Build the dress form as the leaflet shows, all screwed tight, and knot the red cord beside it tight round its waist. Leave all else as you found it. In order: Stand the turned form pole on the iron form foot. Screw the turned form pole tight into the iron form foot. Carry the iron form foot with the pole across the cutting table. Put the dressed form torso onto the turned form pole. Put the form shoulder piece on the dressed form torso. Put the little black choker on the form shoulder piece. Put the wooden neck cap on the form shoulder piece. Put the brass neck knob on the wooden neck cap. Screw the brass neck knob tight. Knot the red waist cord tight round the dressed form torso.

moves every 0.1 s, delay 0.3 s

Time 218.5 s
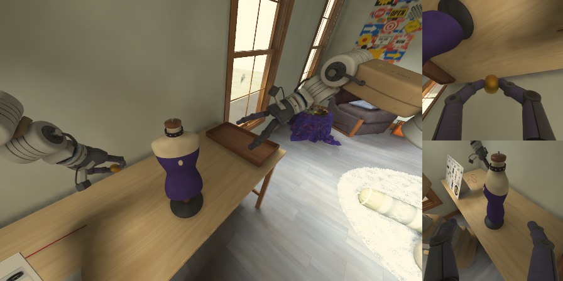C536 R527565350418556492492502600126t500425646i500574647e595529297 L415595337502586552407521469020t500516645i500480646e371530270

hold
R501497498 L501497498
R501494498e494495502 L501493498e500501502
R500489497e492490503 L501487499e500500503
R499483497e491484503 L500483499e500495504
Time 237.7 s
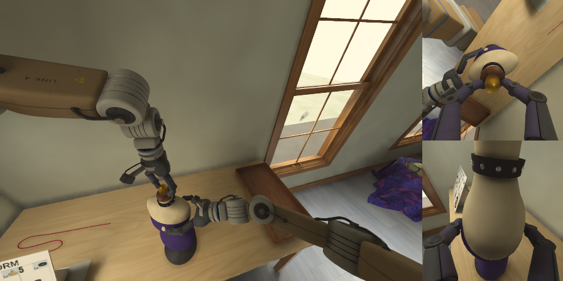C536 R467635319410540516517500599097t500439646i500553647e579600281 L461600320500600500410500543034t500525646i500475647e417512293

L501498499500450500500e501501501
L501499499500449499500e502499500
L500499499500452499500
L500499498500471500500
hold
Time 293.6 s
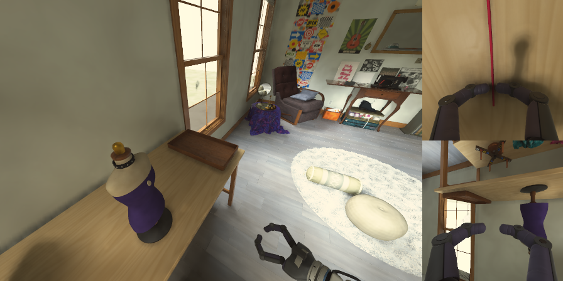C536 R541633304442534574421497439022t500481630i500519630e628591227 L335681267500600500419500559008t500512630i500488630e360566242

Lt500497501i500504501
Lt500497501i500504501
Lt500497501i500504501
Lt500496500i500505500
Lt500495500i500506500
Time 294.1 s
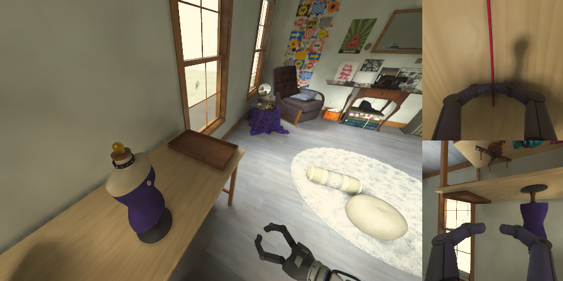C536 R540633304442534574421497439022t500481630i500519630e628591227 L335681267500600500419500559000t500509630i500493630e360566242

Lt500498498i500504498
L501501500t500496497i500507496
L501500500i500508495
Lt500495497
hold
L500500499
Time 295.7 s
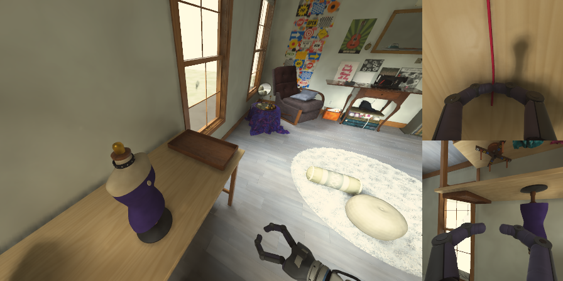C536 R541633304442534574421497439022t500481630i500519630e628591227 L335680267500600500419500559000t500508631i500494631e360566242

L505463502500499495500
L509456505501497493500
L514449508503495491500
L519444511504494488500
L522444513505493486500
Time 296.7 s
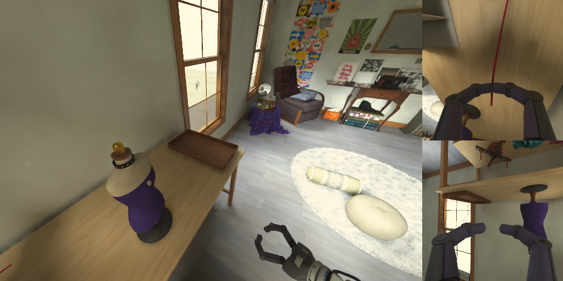C536 R541633304442534574421497439022t500481630i500519630e628591227 L346639274524597510414516549000t500506630i500494631e357542228

L527443511509493485500e505491479
L527443510510494485500e505494479
L527443510511496486500e506493478
L527444510511497486500t500482485e507492481
L528444510511498486500
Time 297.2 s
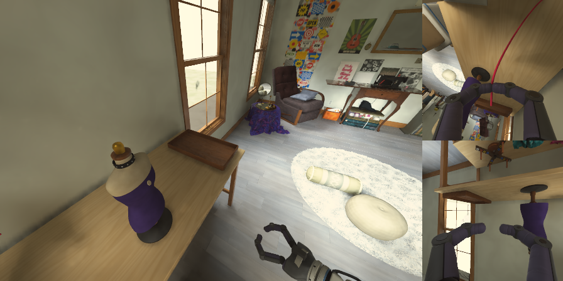C536 R541633304442534574421497439022t500481630i500519630e628591227 L360609282544585528414532540000t500506630i500494631e359534217

L527443509512499487500
L526443508513501488500
L527442507513502489500
L527441507514503491500
L525443506515504492500
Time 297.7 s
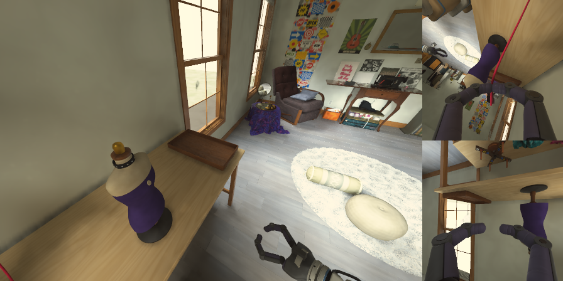C536 R540633304442534574421497439022t500481630i500519630e628591227 L375578288560565546420543542000t500506630i500494631e363533206

L526441505516505493500
L526441504516505494500
L525440503517505495500
L524442502517504496500
L525440502518504497500
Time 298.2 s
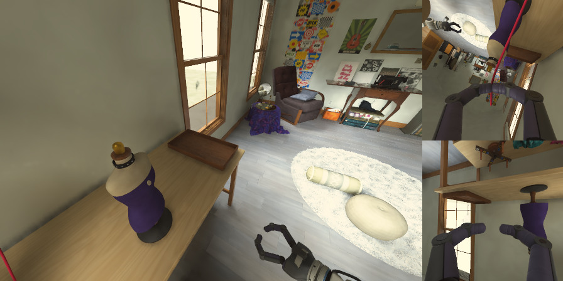C536 R541633304442534574421498439022t500481630i500519630e628591228 L389546292571542556430541558000t500506630i500494631e363539203

L525440501518504497500e492506525
L525441500517503496500e493503527
L526440500516502496500e493497530
L526440499516501495500e495494533
L527439498516500495500
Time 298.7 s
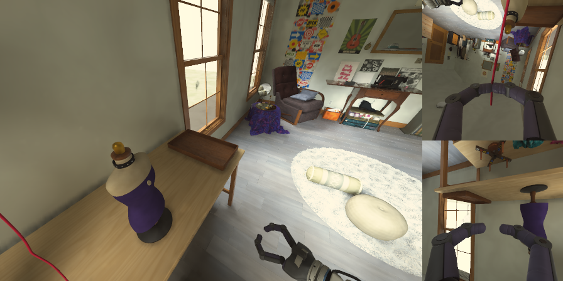C536 R541633304442534574421498439022t500481630i500519630e628591228 L402515293577520560436524574000t500506630i500494631e359545212

L527439498515500495500
L528440498514500494500
L530443498512499494500e510471541
L534445498510498494500e514465534
L539453499507498495500
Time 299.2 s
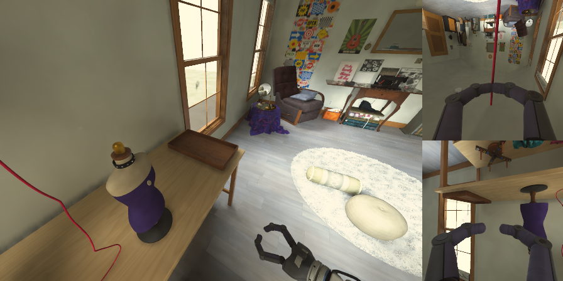C536 R541633304442534574421498439022t500481630i500519630e628591228 L416483293579497562439506579000t500506630i500494631e357539234

L545461503505498497500
L550474508502500499500
L556484511500502500500
L560492514499503501500
L561496515499505501500
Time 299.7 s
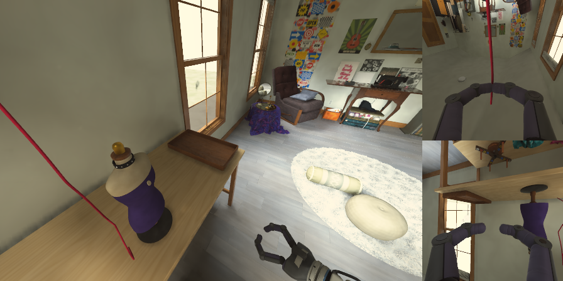C536 R540633304442534574421498439022t500481630i500519630e628591227 L436456294576482562437498577000t500506630i500494631e366520254

L556497517499506500500
L550498520500506500500
L543499526500505500500
L537500532499504499500
L532500535500504498500
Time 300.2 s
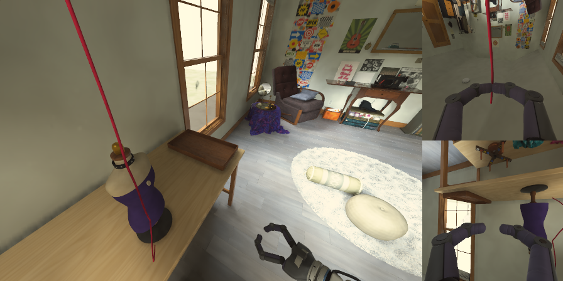C536 R540633304442534574421497439022t500481630i500519630e628591227 L467452302581484556443499582000t500506630i500494631e381507268

L529501537500503498500e522504520
L527501538500502498500
L527501536500502498500
L526501535500502498500
L523500531
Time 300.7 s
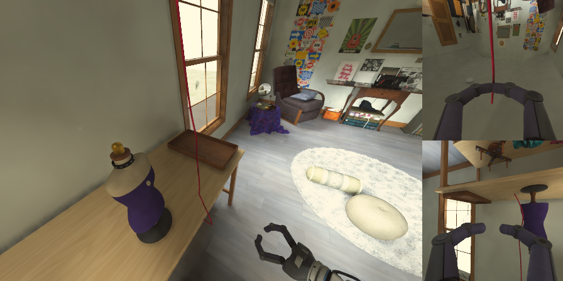C536 R540633303442534574421497439022t500481630i500519630e628591227 L488452320585484550450501586000t500506630i500494631e396506281

L517500522501500498500
L510500513
L503499505
hold
hold
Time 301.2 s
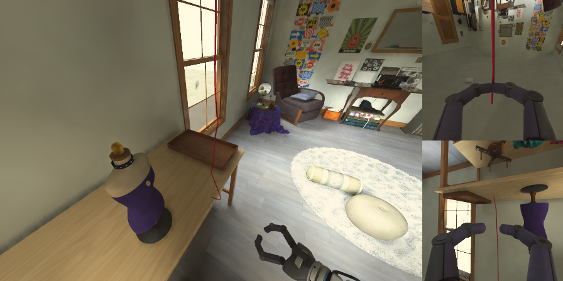C536 R540633303442534574421497439022t500481630i500519630e627591226 L502453338586482547452502588000t500506630i500494631e409507288

L498498498500500499500
hold
hold
L498499498
hold
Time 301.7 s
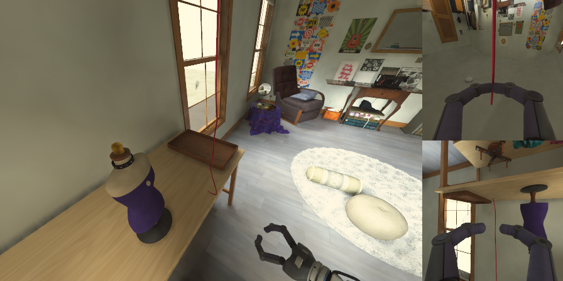C536 R540633303442534574421497439022t500481630i500519630e628591227 L503453340586481547452502588000t500506630i500494631e410508289

hold
hold
hold
hold
hold
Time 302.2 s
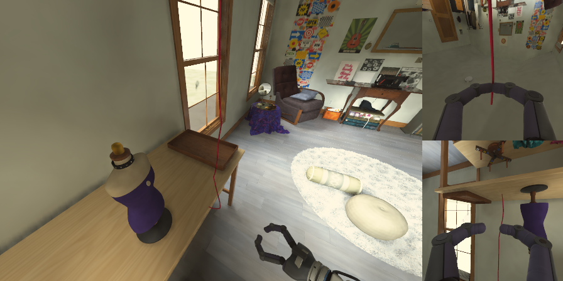C536 R540633303442534574421497439022t500481630i500519630e628591227 L503453340586481547452502588000t500506630i500494631e410508289

hold
hold
hold
hold
hold
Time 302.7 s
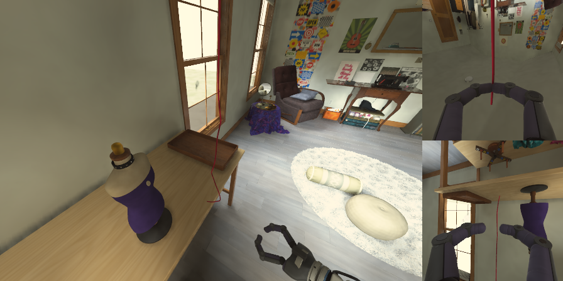C536 R540633303442534574421497439022t500481630i500519630e628591227 L503453340586481547452502588000t500506630i500494631e410508289

hold
hold
hold
hold
hold
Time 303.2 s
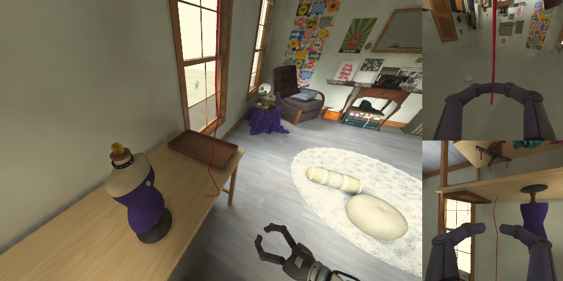C536 R540633303442534574421497439022t500481630i500519630e628591227 L503453340586481547452502588000t500506630i500494631e410508289

hold
B500499501
B501497506
B501492514
B502486524
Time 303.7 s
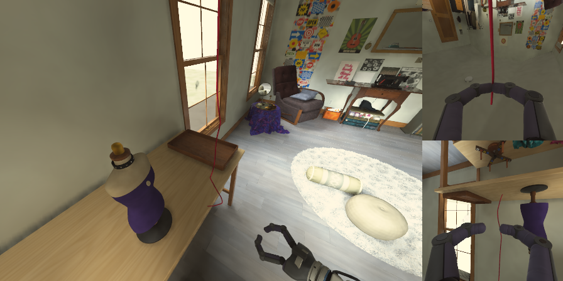C536 R540633303442534574421497439022t500481630i500519630e628591227 L503453340586481547452502588000t500506630i500494631e410508289

B504481533
B505477541
B505472549
B507468557
B508465562
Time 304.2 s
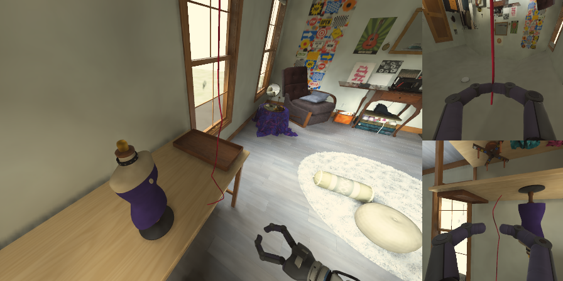C536 R540633303442534574421498439022t500481630i500519630e628591227 L503453340586480547452502588000t500506630i500494631e410508290

B508462567
B509459571
B510457575
B510456578
B510456579
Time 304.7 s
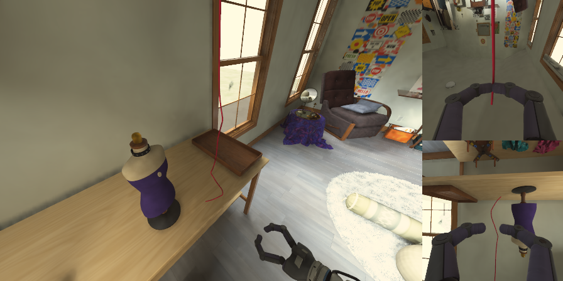C536 R540633304442534574421497439022t500481630i500519630e628591227 L503453340586481547452502588000t500506630i500494631e410508290

B511455580
B511455580
B510456578
B510457576
B509460571
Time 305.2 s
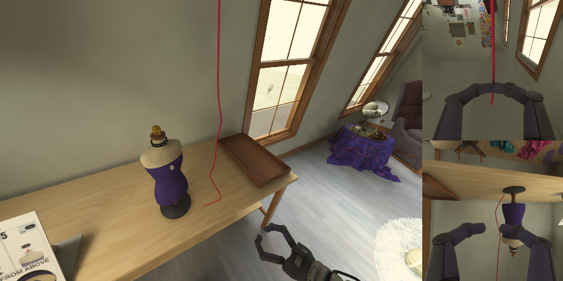C536 R540633304442534574421497439022t500481630i500519630e628591227 L503453340586481547452502588000t500506630i500494631e410508290

B508463565
B507466560
B506470552
B505474546
B504479538
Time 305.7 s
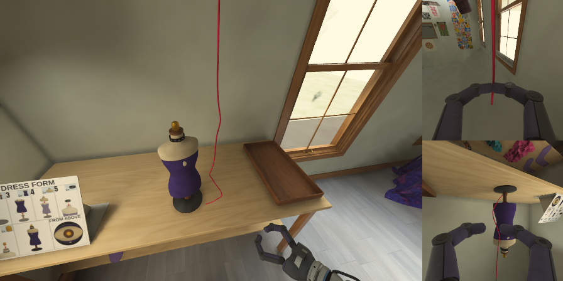C536 R540633303442534574421497439022t500481630i500519630e627591227 L503453340586481547452502588000t500506630i500494631e409508289

B503484528
B503488520
B502493511
hold
hold
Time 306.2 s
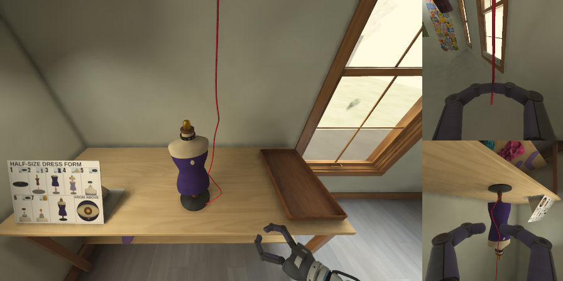C536 R540633303442534574421497439022t500481630i500519630e627591227 L502453340586481547452502588000t500506630i500494631e409508289

hold
hold
hold
hold
hold
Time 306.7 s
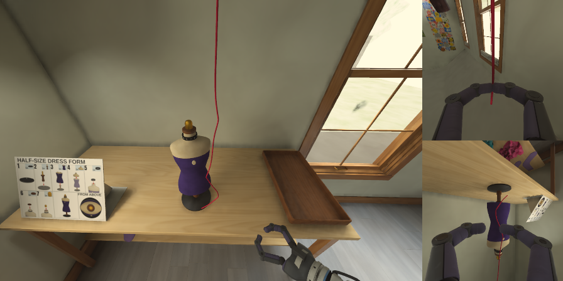C536 R540633303442534574421497439022t500481630i500519630e628591227 L503453340586481547452502588000t500506630i500494631e410508289

hold
hold
hold
hold
hold
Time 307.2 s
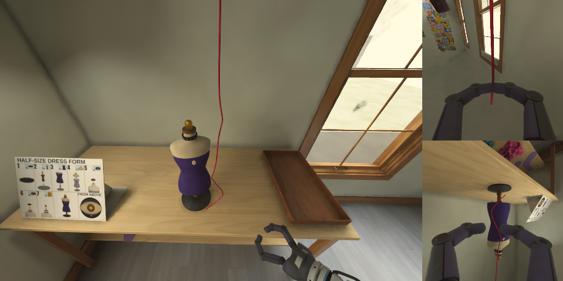C536 R540633303442534574421497439022t500481630i500519630e628591227 L503453340586481547452502588000t500506630i500494631e410508289

hold
hold
hold
hold
hold
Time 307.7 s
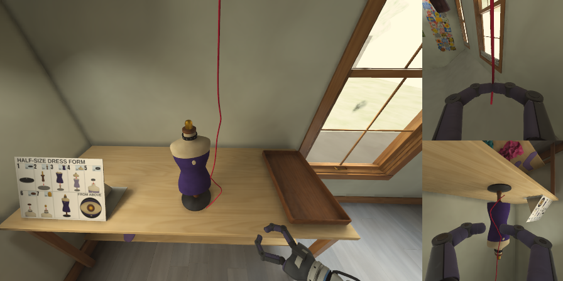C536 R540633303442534574421497439022t500481630i500519630e628591227 L503453340586481547452502588000t500506630i500494631e410508289

hold
hold
hold
hold
hold
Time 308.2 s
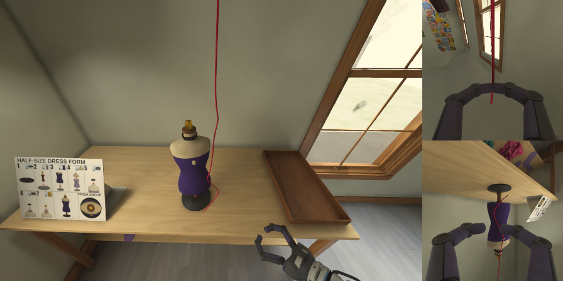C536 R540633303442534574421497439022t500481630i500519630e628591227 L503453340586481547452502588000t500506630i500494631e410508289

hold
hold
hold
hold
hold
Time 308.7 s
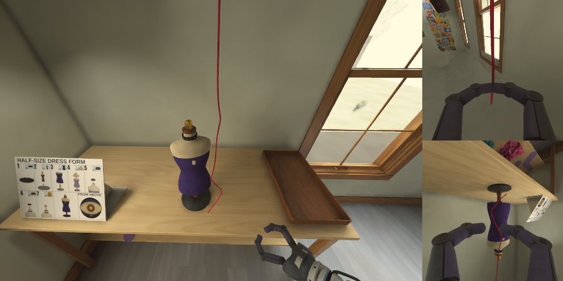C536 R540633303442534574421497439022t500481630i500519630e628591227 L503453340586481547452502588000t500506630i500494631e410508289

hold
hold
hold
hold
hold
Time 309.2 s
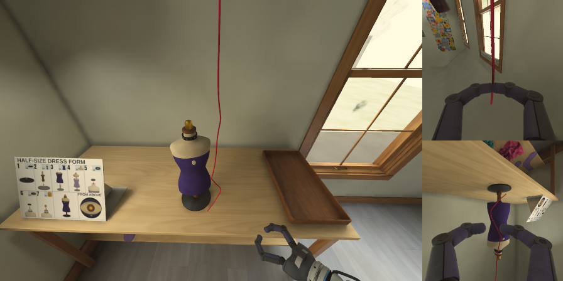C536 R540633303442534574421497439022t500481630i500519630e628591227 L503453340586481547452502588000t500506630i500494631e410508289

hold
hold
hold
hold
hold
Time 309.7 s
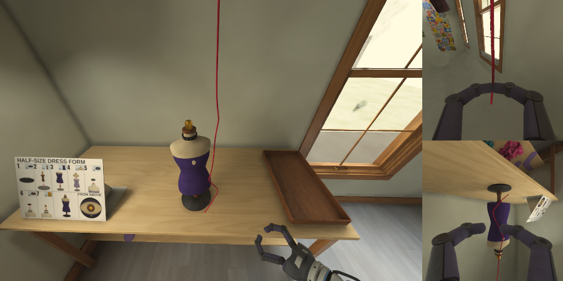C536 R540633303442534574421497439022t500481630i500519630e628591227 L503453340586481547452502588000t500506630i500494631e410508289

hold
hold
hold
hold
hold
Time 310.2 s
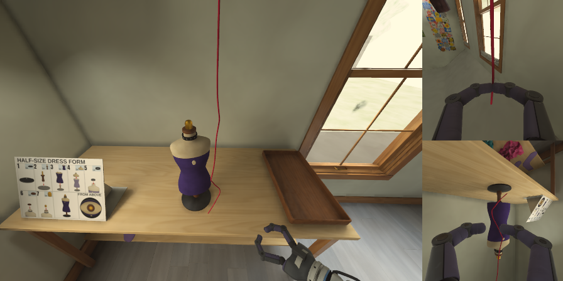C536 R540633303442534574421497439022t500481630i500519630e628591227 L503453340586481547452502588000t500506630i500494631e410508289

hold
hold
hold
hold
hold
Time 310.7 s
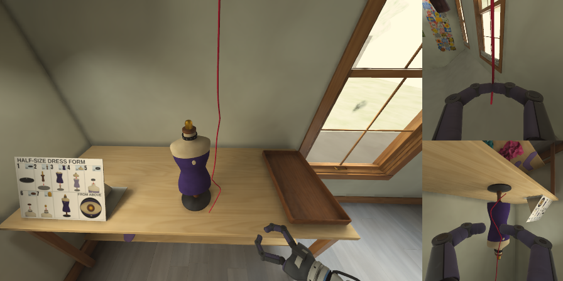C536 R540633303442534574421497439022t500481630i500519630e628591227 L503453340586481547452502588000t500506630i500494631e410508289

hold
hold
hold
hold
hold
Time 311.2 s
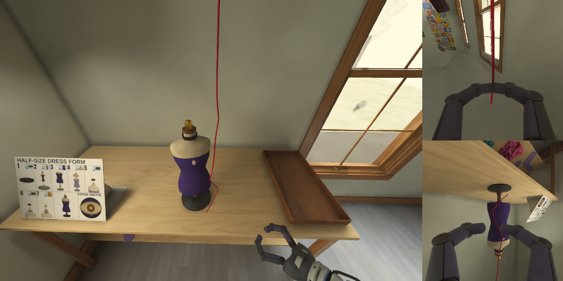C536 R540633303442534574421497439022t500481630i500519630e628591227 L503453340586481547452502588000t500506630i500494631e410508289

hold
hold
R497499500 L499500498
R493500500 L499502498
R489501501500501499500 L499505497500501501500
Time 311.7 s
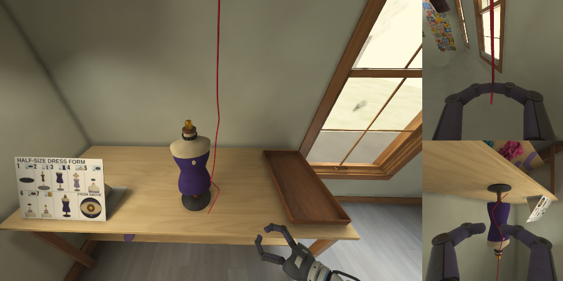C536 R540633303442534574421497439022t500481630i500519630e628591227 L503453340586481547452502588000t500506630i500494631e410508289

R485502502501502499500 L500507496
R482502502 L500509496500502501500
R481502503501502499500 L500510496500502501500
R480504503 L501510496500502501500
R480504503500502500500 L501510495
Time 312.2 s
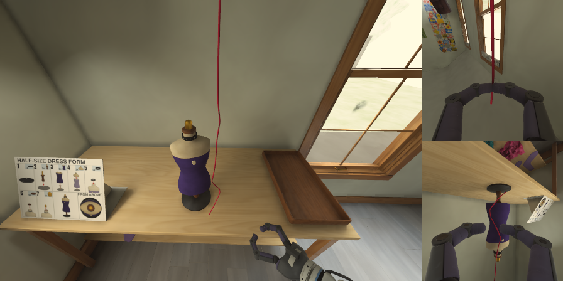C536 R536635304443534575420498440022t500481630i500519630e623596226 L503456340586482547453502588000t500506630i500494631e409509290

R481503504500502500500 L501511496500501501500
R483503503 L501510496500502501500
R486503502500501499500 L501511497500502501500
R490501501 L501510497500502501500
R495500500 L502510497
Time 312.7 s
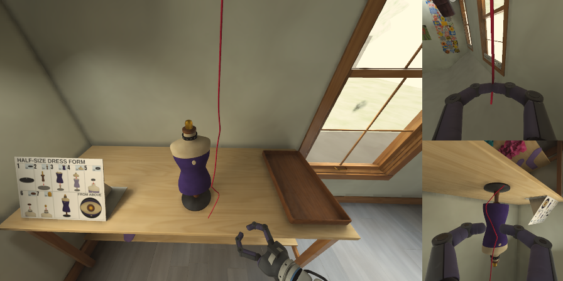C536 R526637307446534577418499443022t500481630i500519630e612606225 L504462338588483544455501589000t500506630i500494631e407513292

R498499500 L502510497500501501500
L502509497500501502500
R500499499 L501509498500501501500
L501506498500501501500
L500503498
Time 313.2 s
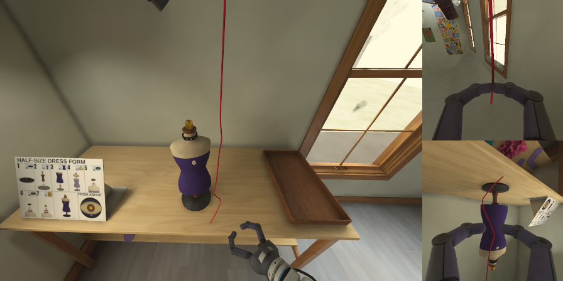C536 R521638308447534578417500444022t500481630i500519630e607609225 L505469337590484542458500591000t500506630i500494631e406518293

L500501498500501500500
L500499498
hold
hold
hold
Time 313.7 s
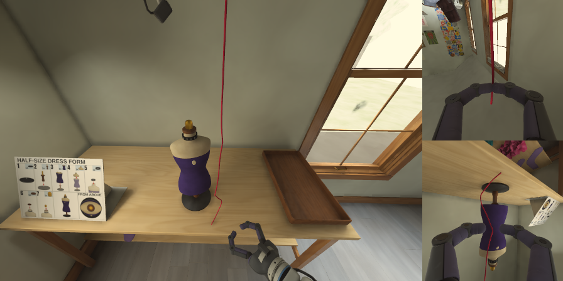C536 R521638308447534578417500444022t500481630i500519630e607609225 L506472337590486540459500591000t500506630i500494631e405520294

hold
L499499498
R499498499 L498499497
hold
R499499499 L499499498
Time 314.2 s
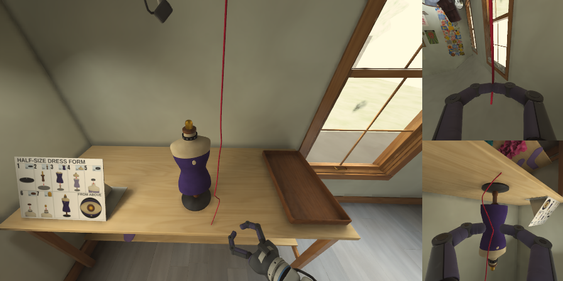C536 R521638308447534578417500444022t500481630i500519630e607609225 L506472337591486540460500592000t500506630i500494631e405520294

hold
hold
hold
hold
R500500504501498500500
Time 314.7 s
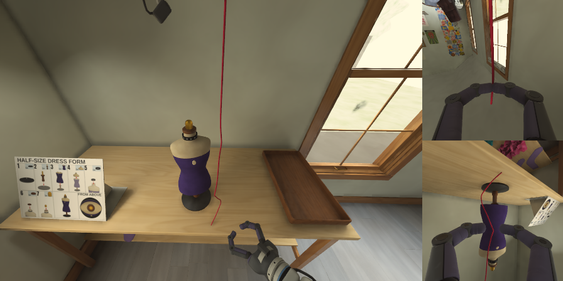C536 R521638308447534578417500444022t500481630i500519630e607610225 L506472337591486540460500592000t500506630i500494631e405520294

R500503509501496500500
R499506517500492500500 L500499499
R499509524500488500500
R500511528500485500500
R501513532500484499500
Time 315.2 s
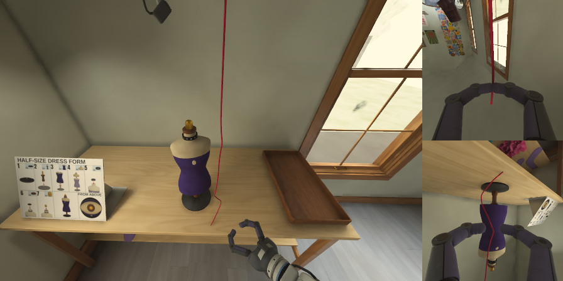C536 R521639310445534576419500441022t500481630i500519630e608609228 L506472337591486540460500592000t500506630i500494631e405520294

R501513533500484499500
R501513532499484500500
R500511530499484500500
R500509526500487499500
R500507519500490499500
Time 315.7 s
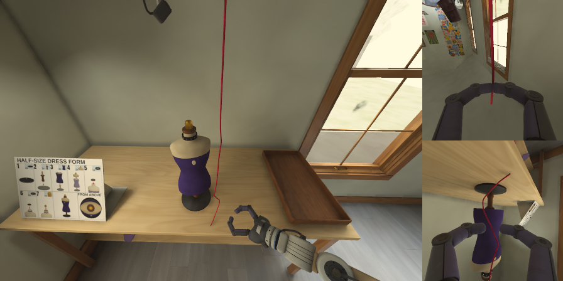C536 R520646325427533560437501422022t500481630i500519630e612604248 L506472337591486540460500591000t500506630i500494631e404520293

R499503511500494499500
R499500505500497499500
hold
R500499499
hold
